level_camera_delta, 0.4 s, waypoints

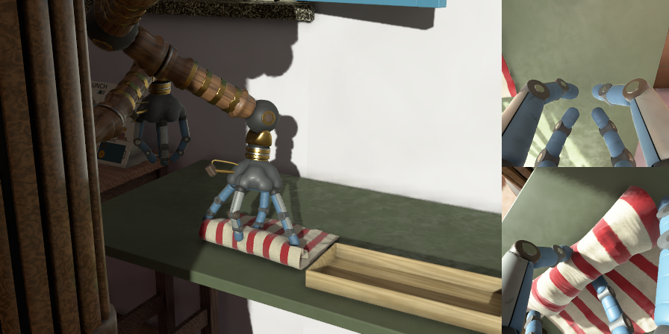R -9 631 1440, -12 97 -19, 53 23 82, 44, tips 0 -39 180, 127 0 172, 0 24 180, -129 0 171. L -246 516 1696, 0 100 0, -98 0 -21, 35, tips 0 27 179, 27 0 179, 0 -27 179, -28 0 179. Base. Camera 675, 0 31 95, 100 1 0

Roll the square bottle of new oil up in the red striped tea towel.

R497499493469500520485t500522491i494500503m500470483r500500499 L500500500500500500499t500500500i501500500m500500500r500500500 B500500500
